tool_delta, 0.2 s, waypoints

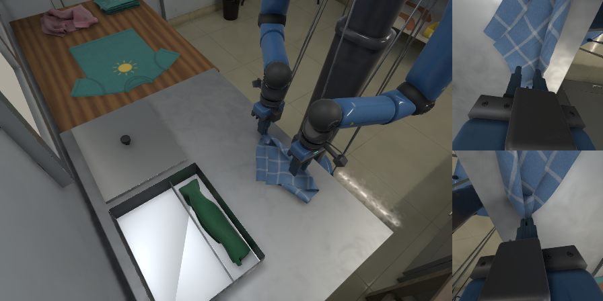R 141 695 593, -6 100 -5, -81 -7 -58, 2. L 230 668 420, -4 100 -3, 84 5 54, 27. Base. Camera 729, 2 81 58, 100 -2 0

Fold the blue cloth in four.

R500501500500500500498 L527457507495500510500 B500500500
